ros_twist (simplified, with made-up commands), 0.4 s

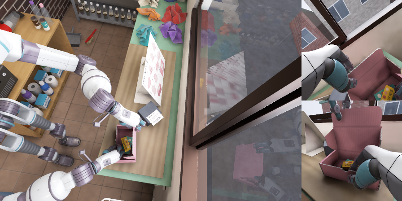R 600 -23 878, 0 60 -80, 96 23 18, 0, tips 24 53 150, 29 71 154, 6 70 153. L 689 65 1064, 17 -1 -99, -98 6 -17, 18, tips 22 -40 153, 30 -76 154, 6 -80 154. Base. Camera 730 -200 1949, 3 44 -90, 98 16 11

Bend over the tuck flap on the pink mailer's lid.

right_twist: {linear: {x: 0.000, y: 0.000, z: 0.000}, angular: {x: 0.00, y: 0.00, z: 0.00}}
right_gripper: {position: 0.000}
right_thumb: {thumb_x: 0.000, thumb_y: 0.000, thumb_z: 0.000}
right_index: {index_x: 0.000, index_y: 0.000, index_z: 0.000}
right_middle: {middle_x: 0.000, middle_y: 0.000, middle_z: 0.000}
left_twist: {linear: {x: 0.000, y: 0.000, z: 0.000}, angular: {x: 0.00, y: 0.00, z: 0.00}}
left_gripper: {position: 0.010}
left_thumb: {thumb_x: 0.001, thumb_y: -0.023, thumb_z: -0.006}
left_index: {index_x: 0.000, index_y: 0.011, index_z: -0.002}
left_middle: {middle_x: 0.000, middle_y: 0.006, middle_z: -0.001}
cmd_vel: {linear: {x: 0.000, y: 0.000}, angular: {z: 0.000}}
